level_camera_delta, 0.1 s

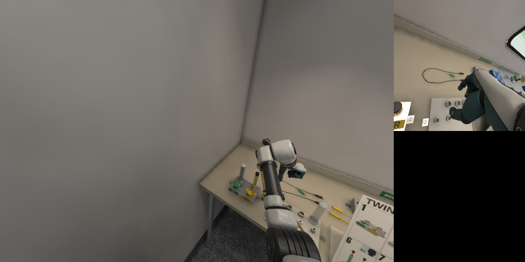R 418 526 490, 0 100 0, 93 0 36, 29, tips 15 17 124, 15 77 125, 6 43 74, -10 40 66, -21 39 60. Base. Camera 719, 0 49 87, 100 0 0

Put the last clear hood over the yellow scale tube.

R524502481500519500501t500500500i500500500m500501500r500500500l501500500 B500500500
